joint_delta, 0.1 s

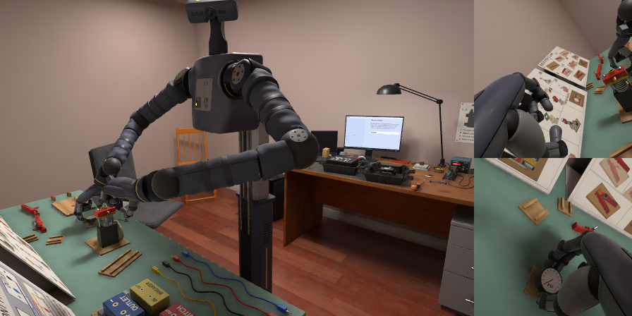R joints 42 50 -84 92 13 -46 80, 517 -269 884, 0 0 -100, 100 -8 0, 35, tips 15 20 125, 24 69 126, 7 70 126, -10 40 66, -21 39 60. L joints 19 59 -41 102 128 -29 -78, 497 183 1073, 28 -49 -82, -41 71 -57, 11, tips 18 -28 106, 18 -66 108, 7 -43 75, -10 -40 66, -21 -39 60. Torso joints 905. Base. Camera 637 978 1383, -54 -81 -23, -83 56 -2

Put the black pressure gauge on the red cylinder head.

R500500500500500500500485t500507499i499496499m500497499r500500499l500500499 L500500500500500500500499t500500500i500501500m500500499r500500500l500500500 B500500500
